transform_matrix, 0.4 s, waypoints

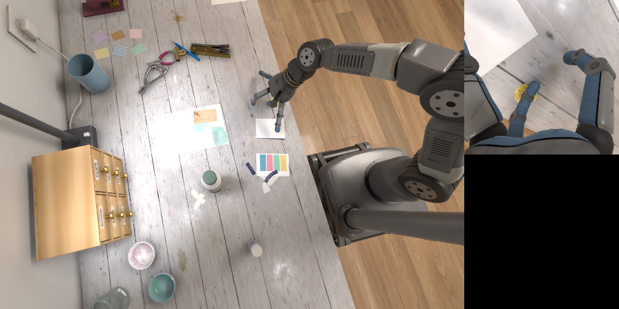R 351 311 775, 0 37 -93, 100 -2 -1, 126, tips 0 -102 102, 44 0 123, 0 100 104, -13 0 122. Camera 61 505 1447, 21 -7 -97, -23 -97 2
matrix: 0.024 1.000 0.000 0.351 0.928 -0.022 0.372 0.311 0.372 -0.009 -0.928 0.775; gripper: 0.126; thumb: 0.000 -0.102 0.102; index: 0.044 0.000 0.123; middle: 0.000 0.100 0.104; ring: -0.013 0.000 0.122

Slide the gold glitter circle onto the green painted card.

matrix: 0.024 1.000 -0.006 0.350 0.935 -0.020 0.353 0.281 0.353 -0.015 -0.935 0.772; middle: 0.000 0.100 0.105; ring: -0.025 0.000 0.127
